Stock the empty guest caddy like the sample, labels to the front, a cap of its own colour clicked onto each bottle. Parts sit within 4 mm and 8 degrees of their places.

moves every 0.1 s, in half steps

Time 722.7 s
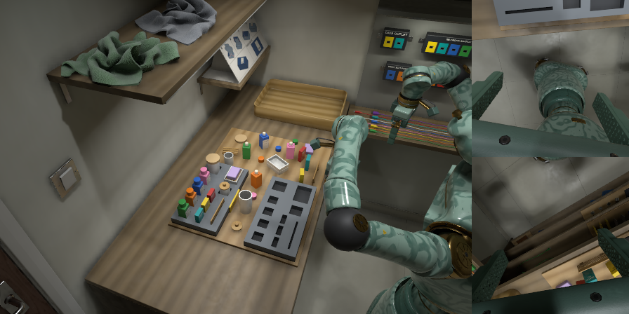C542 R638693487500600500437500422110e694660528 L572694427500600501564499577110e556653357

hold
B501500501
B503501503
R500500500 L500500500 B506502506
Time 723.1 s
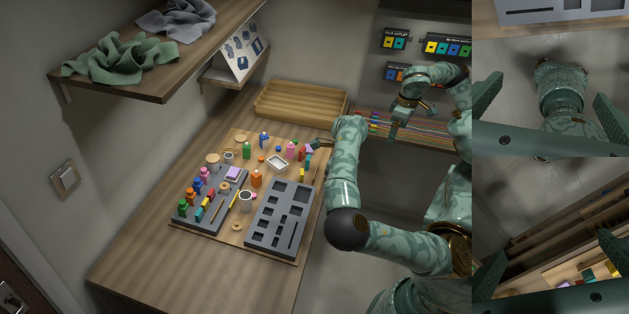C542 R637693487499600500438499422110e693660529 L572694427500600501563499578110e555653357

B509502509
B512503513
B515504515
B518505518
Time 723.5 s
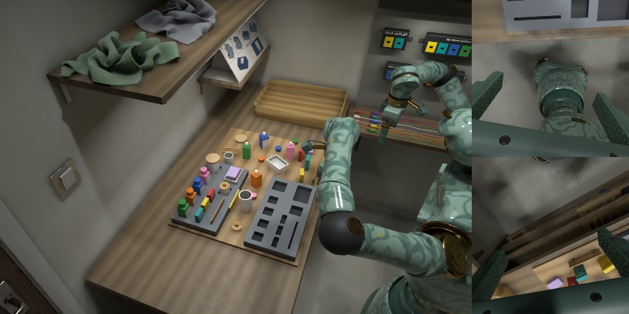C542 R628693488500600500441499419110e684660531 L565694425500600501560499580110e552653355

R499498498 B520505520
B522505522
B523506523
B524507525
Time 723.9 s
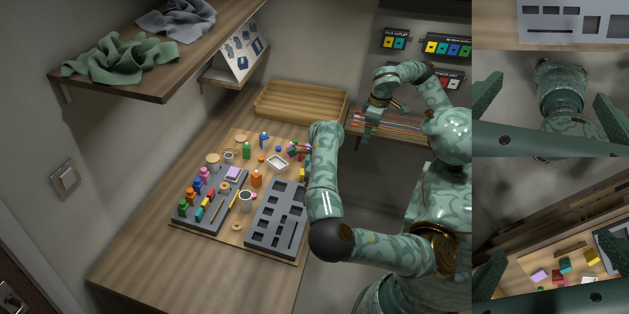C542 R613693488500600500446499416110e666660535 L554694421500600501555499584110e546653350

B525507526
B526506526
B526507526
B525507525
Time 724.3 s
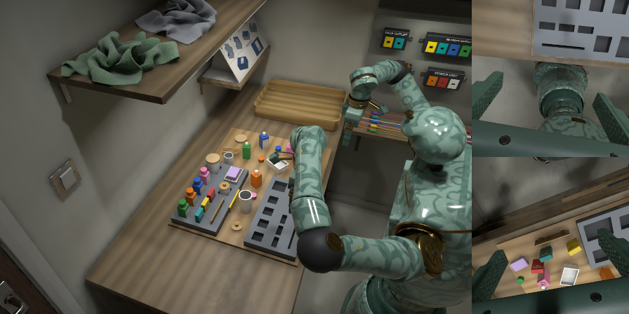C542 R595693487500600499453499412110e645660538 L542694416500600501548499588110e540653344

B524507525
B523506524
B522506522
B521505520
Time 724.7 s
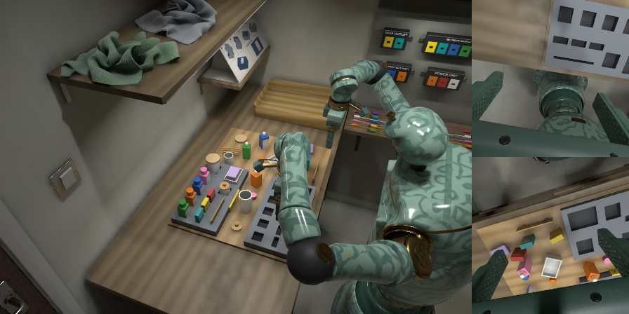C542 R579693485500600500459499409110e625660539 L531694410500600501542499591110e534653339

B518504519
B516504517
B513504513
B510503510
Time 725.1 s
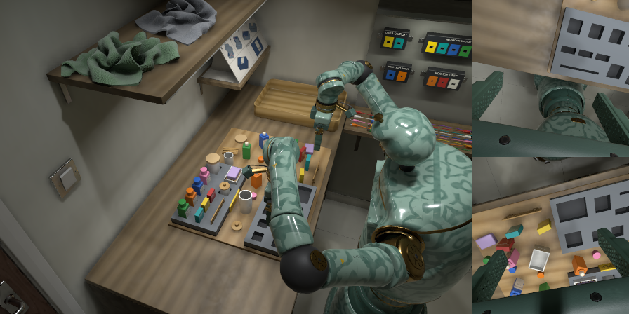C542 R569693483500600500464500407110e611660539 L525694406500600501537499593110e530653334

B507502507
B504501504
hold
hold
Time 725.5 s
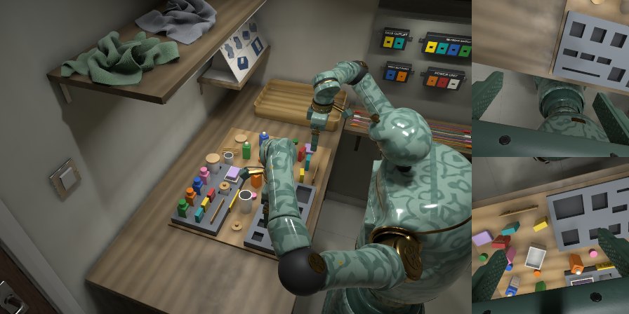C542 R567693482500600500465500406110e607660539 L523694405500600501536499593110e529653333

E499500
E485503
E458510
E426518
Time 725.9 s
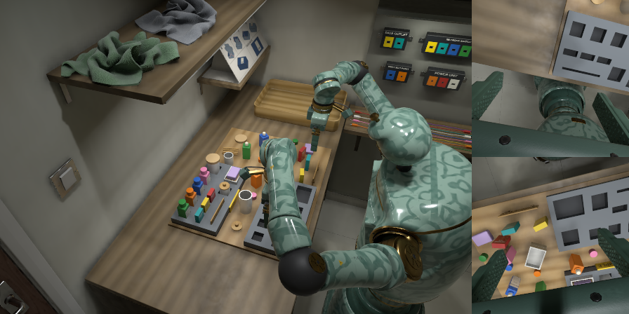C542 R567693482500600500465499406110e608660539 L523694405500600501536499593110e530653333

E404523
E401524
E420519
hold
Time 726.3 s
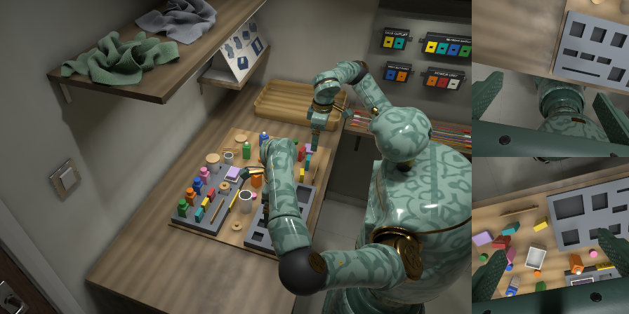C542 R567693482500600500465499406110e608660539 L523694405500600501536499593110e530653333

hold
hold
hold
hold
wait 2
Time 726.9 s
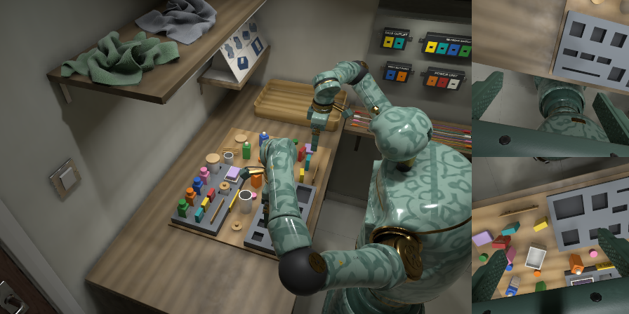C542 R567693482500600500465499406110e608660539 L523694405500600501536499593110e530653333

R487520503500504500496 L505504491
R471544508500510500485 L511510479
R446572515500518500500 L520518464
R422592518500524500486 L527522451
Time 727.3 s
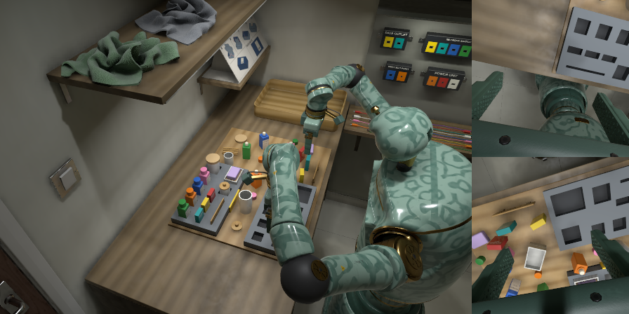C542 R560702484500600499458499409095e604665540 L526696400500600501536499593110e531655329

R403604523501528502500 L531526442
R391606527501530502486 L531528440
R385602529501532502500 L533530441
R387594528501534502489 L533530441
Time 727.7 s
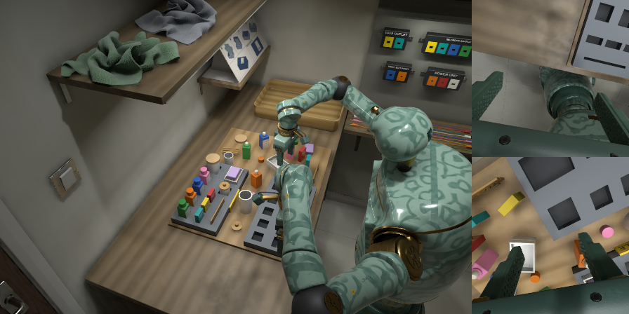C542 R538724490501600499439500421067e593676536 L532703388499600501536499593110e535660316

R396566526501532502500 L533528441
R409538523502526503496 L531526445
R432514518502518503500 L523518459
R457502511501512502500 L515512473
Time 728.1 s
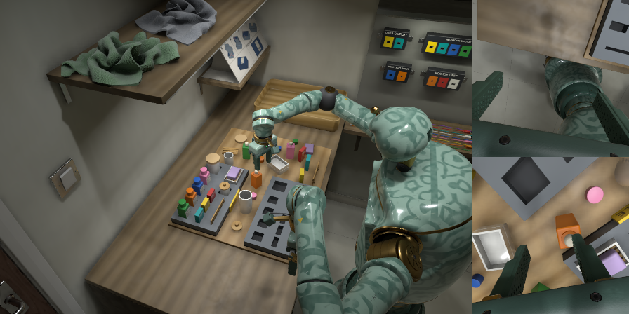C542 R518734494501600500425500434052e582681529 L538708377499600501536499593110e542668305

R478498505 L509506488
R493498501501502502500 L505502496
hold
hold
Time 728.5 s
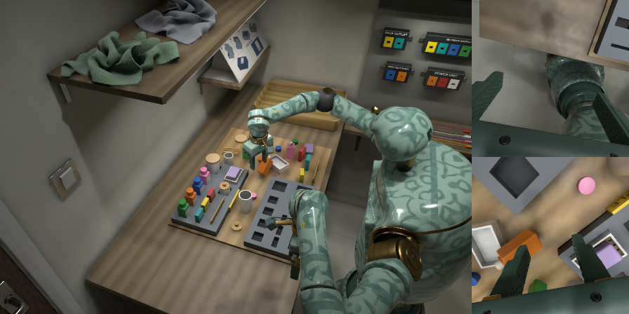C542 R516734495501600500423501436052e580681527 L539709375500600501536500593110e543669304

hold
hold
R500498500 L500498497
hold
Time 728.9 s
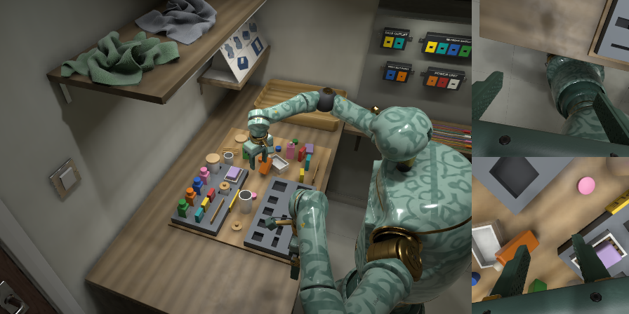C542 R515734495500600500423500436052e580681527 L539709375500600501536500593110e543669304

hold
hold
R504498505497512502500 L501498502
R509498511495524504500
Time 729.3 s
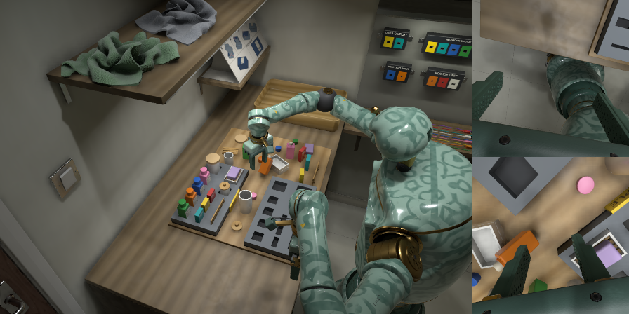C542 R515734495500600500422500437052e581681528 L539709375500600501536500593110e543669304

R513498520492542503500
R517500528488558504500
R518500532485570504500e538532536
R520500535482576504497
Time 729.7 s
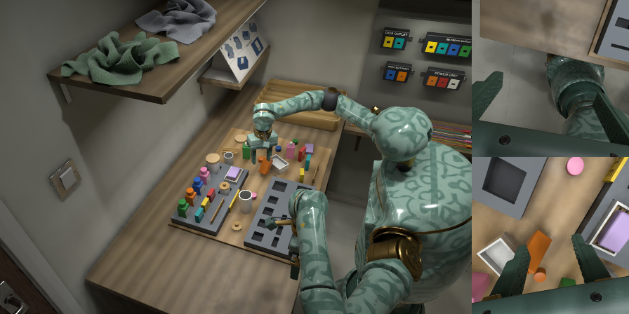C542 R519734501495600492403493475052e587686534 L539709375500600501536500593110e543669304

R521498537481578502500
R523500535480578500500
R522506534480574498500
R519512531482564496500
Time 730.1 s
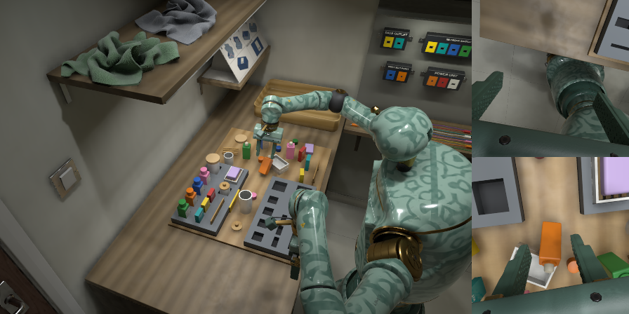C542 R523734508488598482405494532049e598692541 L539709375500600501536499593110e543669304

R513516523485546497500
R508518514490530497500
R505512506494516499500
hold
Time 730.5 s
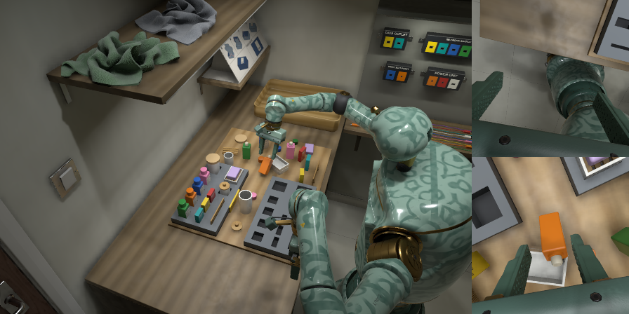C542 R525738512485596477417499555049e603696543 L539709375500600501536500593110e543669304

hold
hold
hold
R499512498
R499528498498498501500
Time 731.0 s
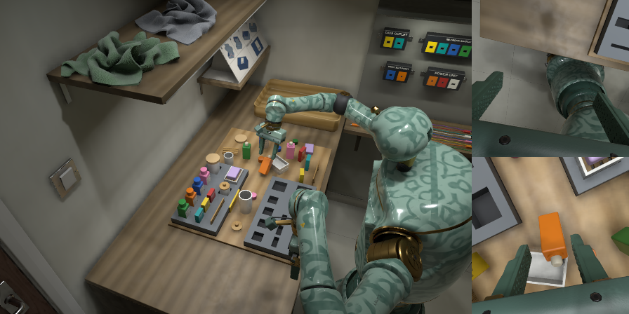C542 R525739512484596477417499555049e603697543 L539709375500600501536500593110e543669304

R500540500
R501544502
R502542499
R502536499
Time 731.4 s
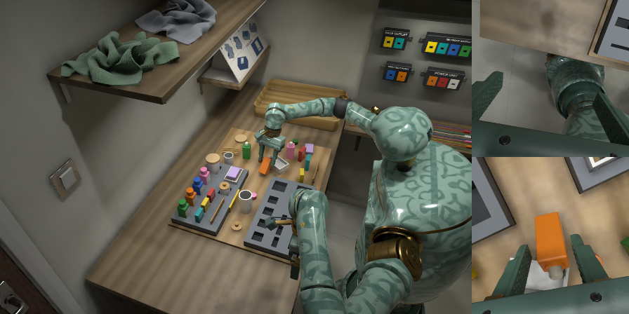C542 R525747512484596476416500555049e603701543 L539709375500600501536500593110e543669304

R502526499
R500516500
R500510500
R500506500500500500480
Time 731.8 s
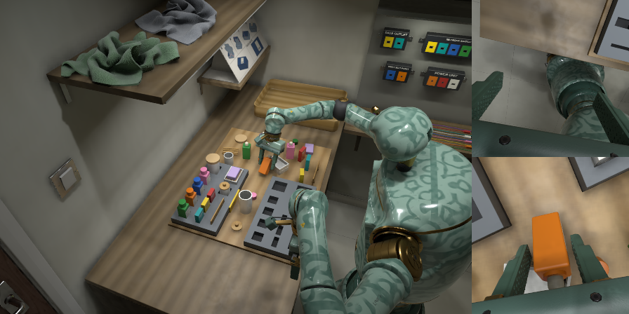C542 R524752512484596476416500555049e603703543 L539709375500600501536500593110e543669304

hold
hold
hold
R502496499500500500495
R501478492499508498500
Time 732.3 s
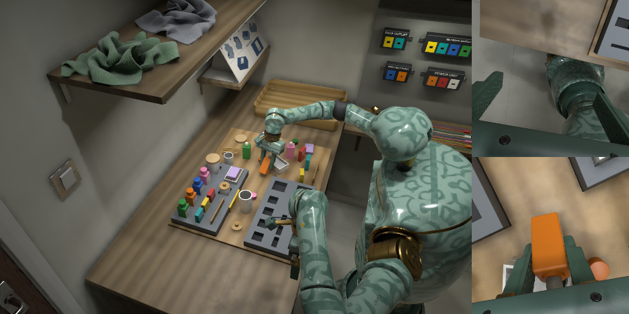C542 R524752512484596476417500555033e603703543 L539709375500600501536500593110e543669304

R500454480496520495500
R497428464491536492500
R494412451486552488500
R493424439485564484500
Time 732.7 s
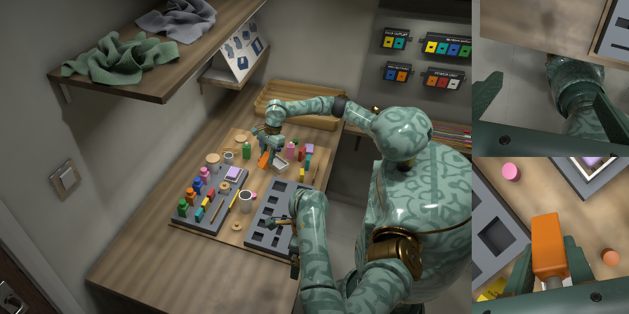C542 R524736503483595474438511578033e601699542 L539709375500600501536500593110e543669304

R492448432482568481500
R493474429481572479500
R493490429481574479500
R494498428481574479500
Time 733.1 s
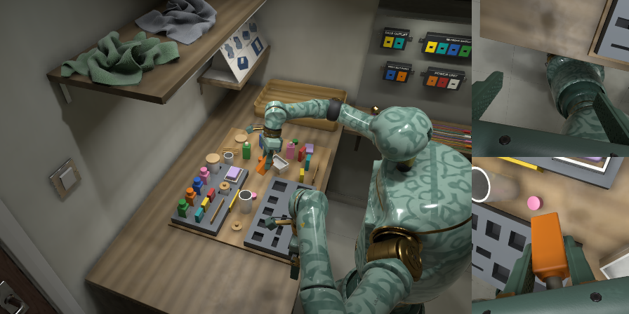C542 R522732488484594470488529595033e594700538 L539709375500600500536500593110e543669304

R495500430480572478500e471536472
R495498430480572478500
R493498429481572476500
R493498429480572475500
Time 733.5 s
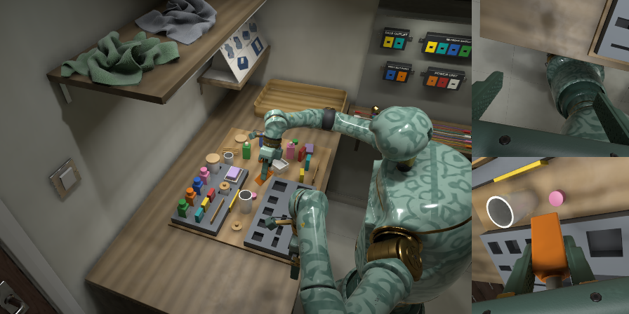C542 R521732475483592465537539585033e587707532 L539709375500600500536500593110e543669304

R494498428479570473500
R495498430481570472500
R495498430481570472500
R494498428479570471500
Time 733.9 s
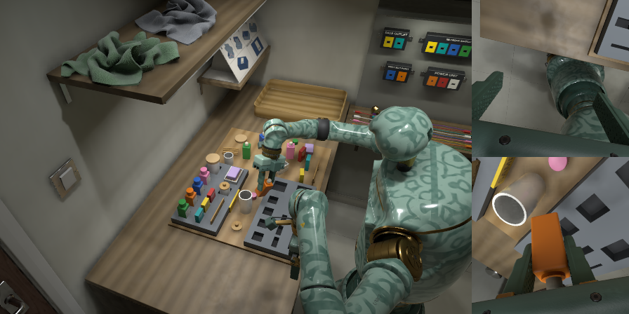C542 R519732458483590460584535542033e580713523 L539709375500600500536500593110e543669304

R493498429479570471500
R494502431481570469500
R494506431481568469500
R495522435482562471500e485532456
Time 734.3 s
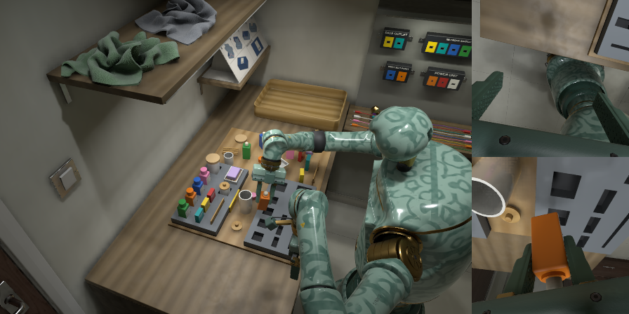C542 R518733443482588456598515491033e575719512 L539709375500600500536500593110e543669304

R497540444485554474500e496530470
R499542460488540481500e502526480
R500534474491526489500e504520489
R501518489495512494500
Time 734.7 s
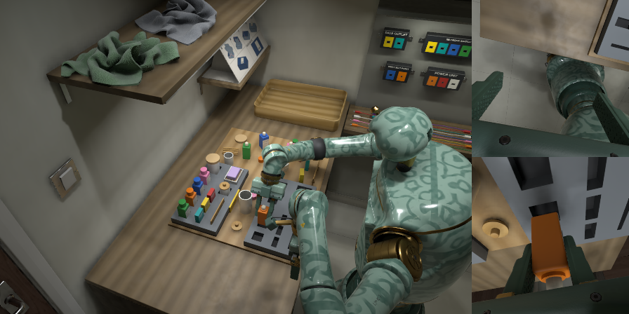C542 R517741435482587454594501465033e574725507 L539709375500600501536500593110e543669304

hold
hold
hold
R501500502
R501500504500500503500
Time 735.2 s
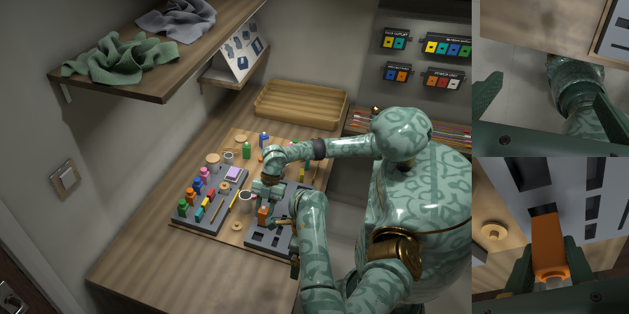C542 R517742435482587453593500464033e574725507 L539709375500600501536500593110e543669304

R501504504
R502506503
R501510502
R500510500
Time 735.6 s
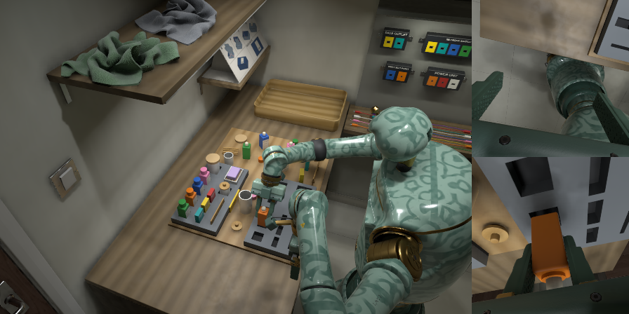C542 R517743436481586453593501464033e575727507 L539709375500600501536500593110e543669304

R500510500
R503510500
R503510500
R500508500
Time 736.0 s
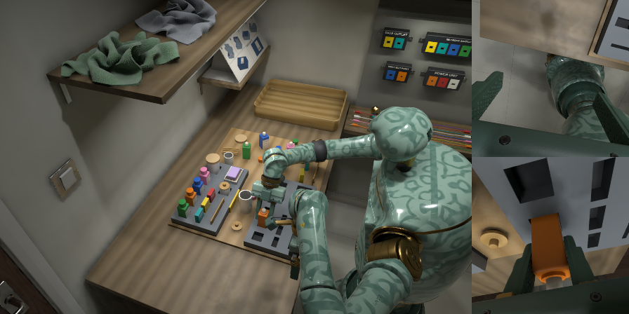C542 R517746436481586453593501464033e576728507 L539709375500600501536500593110e543669304

R500508500
R502510499
R503510500
R501510502
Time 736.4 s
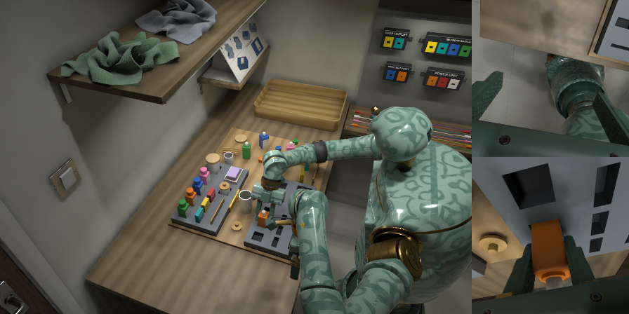C542 R517748436481586453593501464033e577729507 L539709375500600501536500593110e543669304

R500510500
R502510499
R502506499
hold
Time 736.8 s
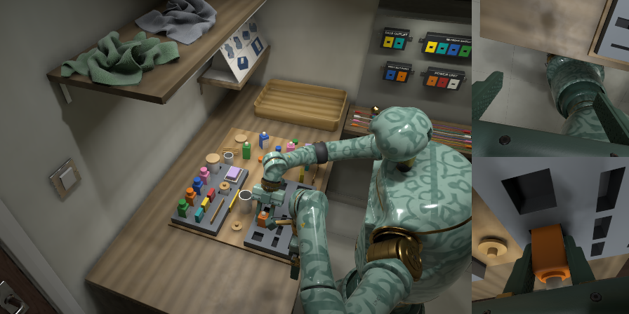C542 R517750436481586453593501464033e578730507 L539709375500600501536500593110e543669304

hold
R502502499500498500511
hold
hold
hold
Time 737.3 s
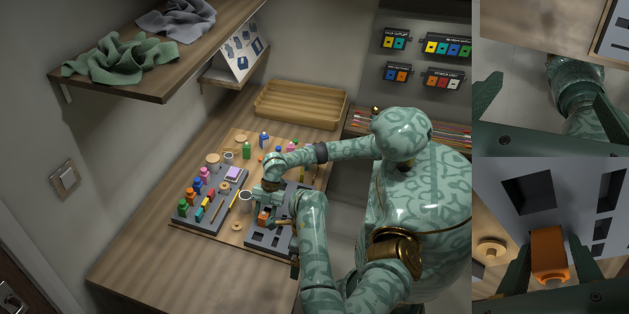C542 R517750436481586453594501465044e578731507 L539709375500600501536500593110e543669304

R501494502
R500476500
R501454502500502500500
R502432509501500502500
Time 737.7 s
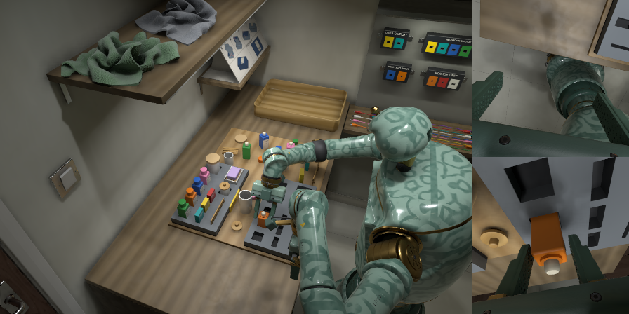C542 R517743436481586453593501464044e576728507 L539709375500600501536500593110e543669304

R502422522504498502500
R503438546508492501500
R504462573511486501500
R507484599514482502500
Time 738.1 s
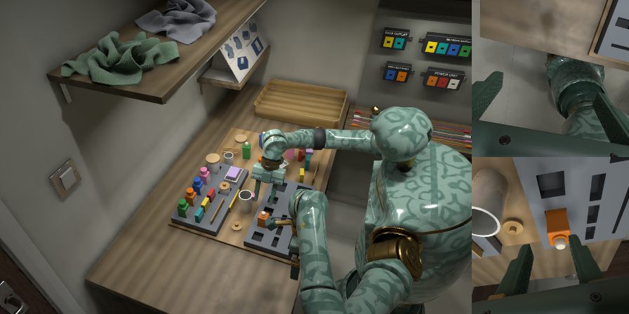C542 R518732448483589457596505472044e575717514 L539709375500600501536500593110e543669304

R508496613518480504503
R509502621518478504500
R507502622520476502500
R508502623518476501500
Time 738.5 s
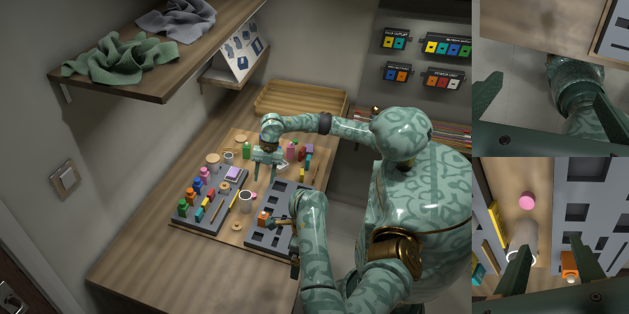C542 R519732474487594467599510489047e583709527 L539709375500600501536500593110e543669304

R508500623518476501500
R510500622518476501500
R510500622518476501503
R510500622517476499500
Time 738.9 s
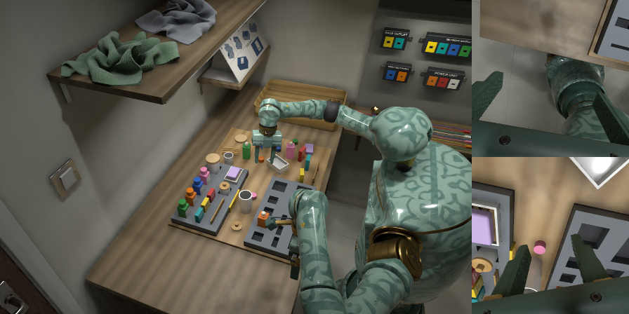C542 R521733497490597476599511506050e591700536 L539709375500600501536500593110e543669304

R507498622519476498500
R507498622519476498500
R510500622518476496500
R510500622518474496500
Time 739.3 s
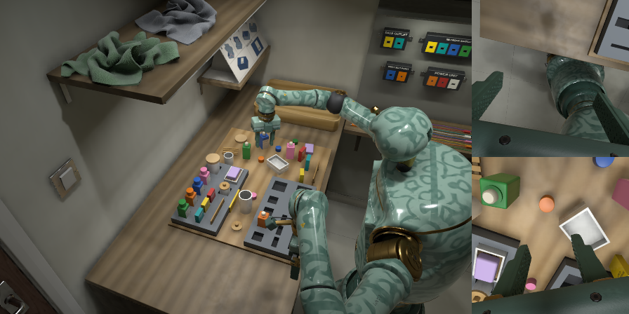C542 R523733527496599488596507527050e596693540 L539709375500600501536500593110e543669304

R507500619518474496500
R507502609515478496500
R507504596512480496500
R505506570510486497500
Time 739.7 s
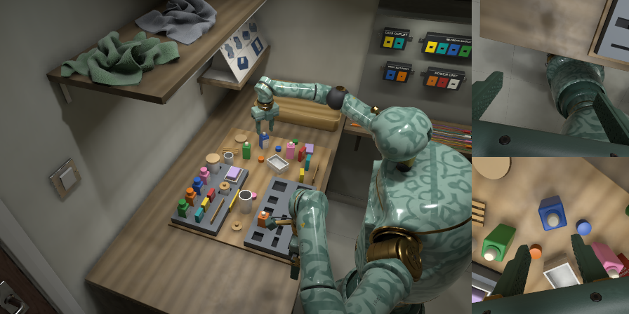C542 R524734550500600497591502542050e596688540 L539709375500600501536500593110e543669304

R502508544509490498500
R500506520
hold
hold
hold
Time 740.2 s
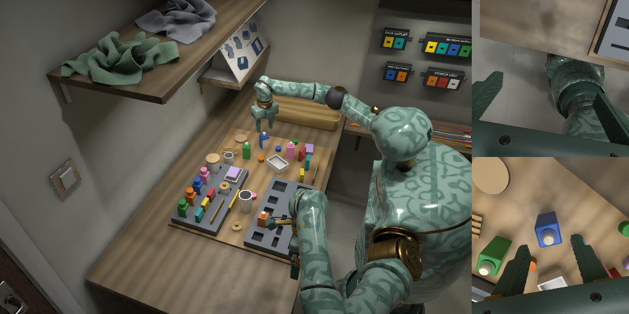C542 R524735553500600500589500545050e595687539 L539709375500600501536500593110e543669304

hold
hold
R500500497
hold
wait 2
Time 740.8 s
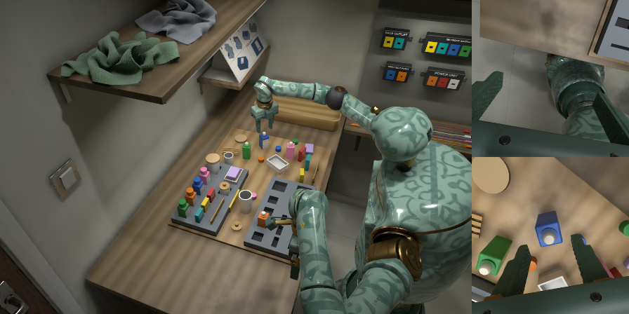C542 R524735553500600500589500545050e595688539 L539709375500600501536500593110e543669304

R500520500
R499540498500500503500
R500550500
R500548500
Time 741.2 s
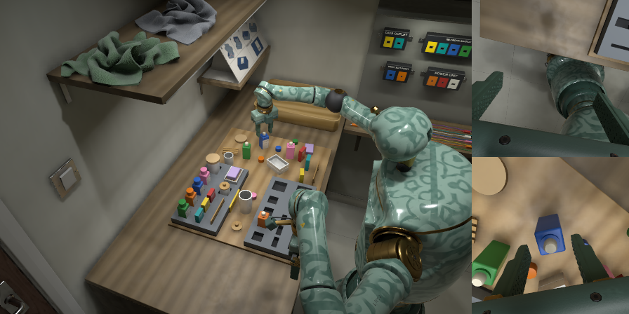C542 R524742553499600500589501545050e596692540 L539709375500600501536500593110e543669304

R500540500
R500528500
R502516499
R502506499498500501480
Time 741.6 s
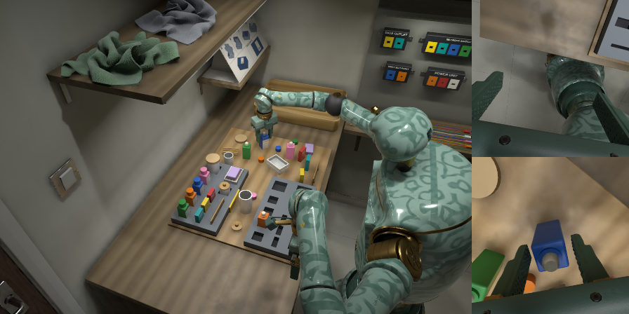C542 R524749553499600500589501545050e596695540 L539709375500600501536500593110e543669304

Re500510500
R500500500500500500500
hold
R500496497
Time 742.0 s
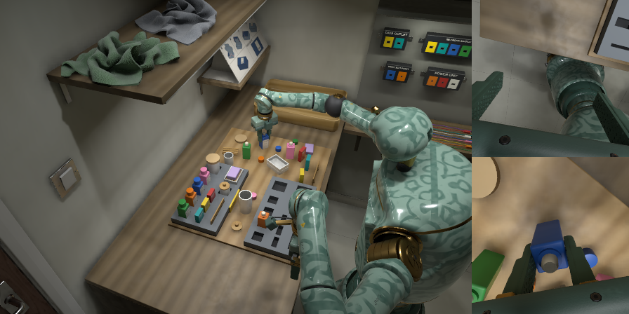C542 R524749553499600499589501545033e596696540 L539709375500600501536500593110e543669304

R500480487500498500496
R499458470500494500500
R500440442500488500500
R500436419500482500500
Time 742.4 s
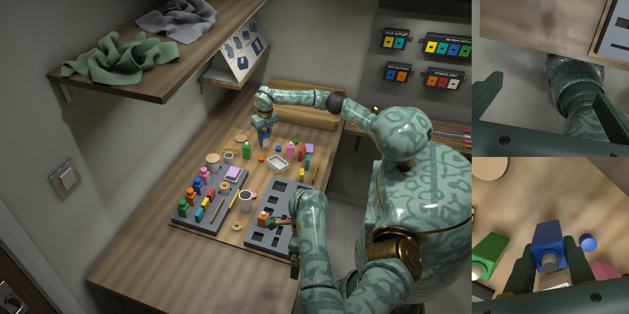C542 R523742546499600500587501549033e596693540 L539709375500600500536500593110e543669304

R500456400500480500500
R499480389500478500500
R500494383499476498500
R500496380497474500500
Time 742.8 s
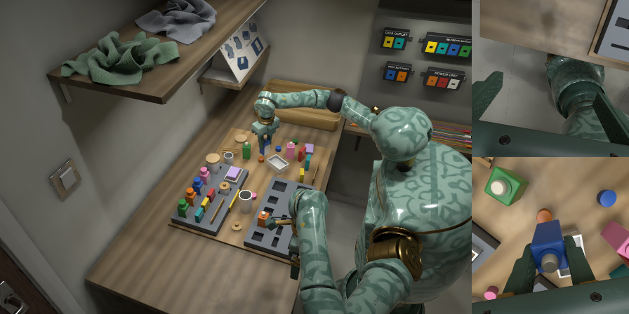C542 R523736524499600501578500563033e594690539 L539709375500600500536500593110e543669304

R500498380497474500500
R500500380499476498500
R499500379500476500500
R498498382500476500500
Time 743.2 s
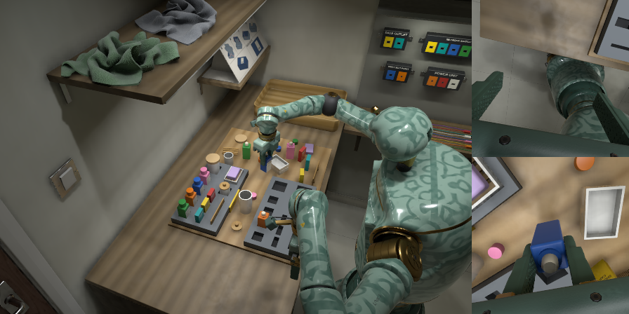C542 R523736498499600500565500576033e586691533 L539709375500600500536500593110e543669304

R498498382499476498500
R500498383497476500500
R500498383498474501500
R499500386500476500500e450508437
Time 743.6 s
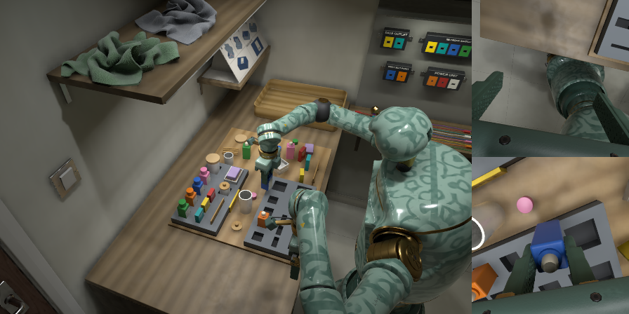C542 R523736476500600500552500585033e576691523 L539709375500600500536500593110e543669304

R501506395500478500500
R501512408498482501500
R501516433498486501500
R501516459500490500500
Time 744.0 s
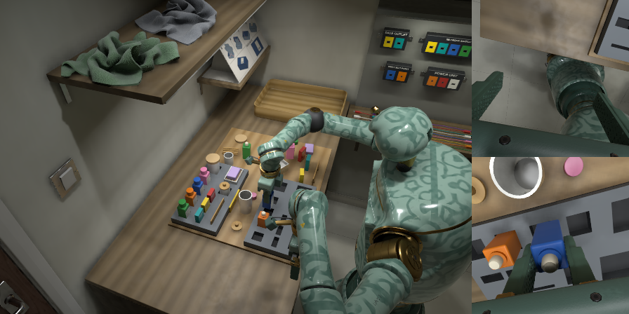C542 R523738454500600500538500593033e567693510 L539709375500600500536500593110e543669304

R501510482
R501502494
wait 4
R501498502
hold
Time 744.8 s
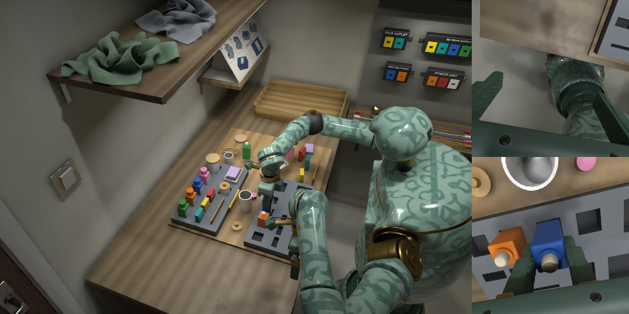C542 R523740451500600500536500593033e566694508 L539709375500600501536500593110e543669304

hold
hold
R503500500498500501500
R506502501
R504506499498500501500
